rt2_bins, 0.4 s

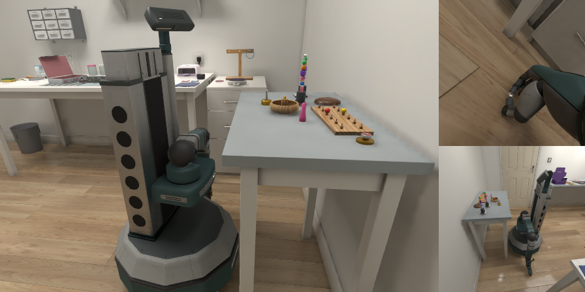R -30 493 -4, 0 0 -100, -15 99 0, 4, tips 17 30 106, 19 55 108, 6 44 68. Base. Camera 477 -845 1033, -27 88 -39, 96 28 -3

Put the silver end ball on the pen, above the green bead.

0 128 128 143 128 128 128 251 128 128 128 128 128 128 128 128 128 128 128 128
